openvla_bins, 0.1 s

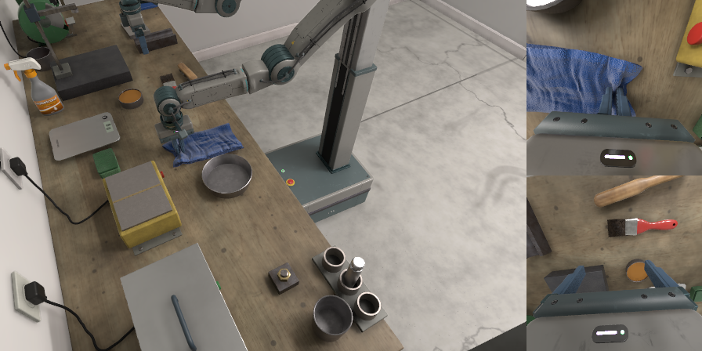R -456 -499 1317, 0 62 79, 42 71 -56, 110. L -286 -89 1202, -1 63 78, -90 34 -29, 7. Camera 910, 0 -62 -79

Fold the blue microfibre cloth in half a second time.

128 128 128 128 128 128 255 133 121 122 126 123 132 14
